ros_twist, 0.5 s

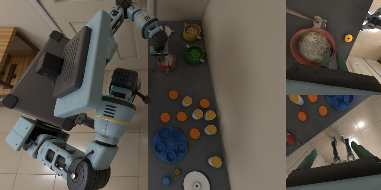R 361 57 294, 0 0 -100, 0 -100 0, 110. L 355 451 56, 0 1 -100, -93 -38 0, 20. Base. Camera 521 -117 943, -18 30 -94, 93 37 -6

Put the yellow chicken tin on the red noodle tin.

right_twist: {linear: {x: 0.000, y: 0.000, z: 0.000}, angular: {x: 0.00, y: 0.00, z: 0.00}}
right_gripper: {position: 0.110}
left_twist: {linear: {x: 0.001, y: 0.000, z: 0.024}, angular: {x: 0.01, y: 0.00, z: 0.00}}
left_gripper: {position: 0.025}
cmd_vel: {linear: {x: 0.000, y: 0.000}, angular: {z: 0.000}}
